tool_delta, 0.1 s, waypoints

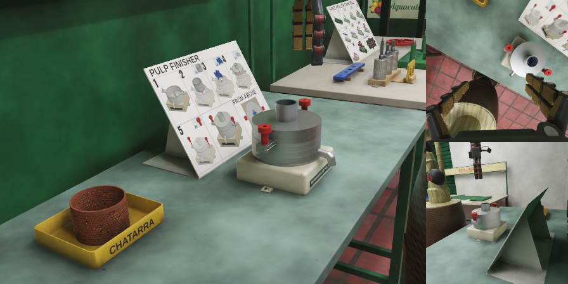R 178 189 897, 0 100 1, 2 -1 100, 132. Base. Camera 510, -2 37 93, 100 5 0

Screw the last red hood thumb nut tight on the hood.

done
